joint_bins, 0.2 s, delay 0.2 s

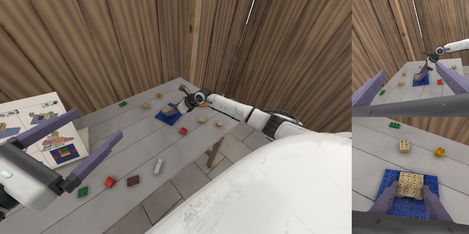R joints 30 49 -35 81 -116 42 -12, 631 -336 29, 65 27 -70, 39 -92 0, 62. L joints 9 16 -12 140 -125 63 -23, 425 7 314, 54 -83 -14, -84 -53 -14, 128. Torso joints 309. Base. Camera 137 -44 560, 58 -39 -72, -55 -83 0

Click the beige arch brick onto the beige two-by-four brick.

128 128 128 128 128 128 128 154 128 128 128 128 128 128 128 255 128 128 128 128
